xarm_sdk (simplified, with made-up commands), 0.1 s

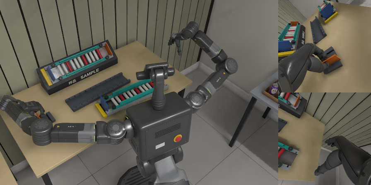R 474 -366 267, 0 0 -100, 100 0 0, 96, tips 15 -12 123, 21 106 124, 4 106 125, -13 107 122, -28 104 102. L 466 529 51, 1 -7 -100, -22 97 -7, 2, tips 15 -37 124, 24 -54 125, 6 -54 125, -10 -40 66, -22 -39 59. Base. Camera -641 486 1260, 62 -34 -71, -45 -89 3
right.set_servo_cartesian([473.7, -366.5, 267.4, -179.8, -0.1, 90.0])
right.set_gripper_position(850)
right.move_thumb(15.0, -12.0, 123.1)
right.move_index(21.1, 105.6, 124.2)
right.move_middle(4.0, 106.3, 125.3)
right.move_ring(-12.5, 106.7, 121.6)
right.move_little(-28.1, 104.4, 102.2)
left.set_servo_cartesian([466.2, 529.2, 51.3, -176.1, -0.3, -167.5])
left.set_gripper_position(17)
left.move_thumb(15.1, -37.3, 124.4)
left.move_index(23.6, -53.9, 125.3)
left.move_middle(6.0, -54.4, 125.4)
left.move_ring(-10.2, -40.3, 65.6)
left.move_little(-21.6, -39.5, 58.9)
base.move(0.0, 0.0, 0.0)

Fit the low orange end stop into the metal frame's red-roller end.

right.set_servo_cartesian([473.8, -366.4, 267.5, -179.9, -0.1, 90.0])
right.move_thumb(14.9, -12.0, 123.1)
left.set_servo_cartesian([466.0, 529.3, 52.8, -176.1, -0.3, -167.5])
left.set_gripper_position(1)
left.move_thumb(17.1, -54.3, 117.4)
left.move_index(21.6, -47.0, 122.3)
left.move_middle(6.0, -48.0, 122.0)
left.move_ring(-10.2, -40.3, 62.9)
left.move_little(-20.7, -39.5, 56.0)
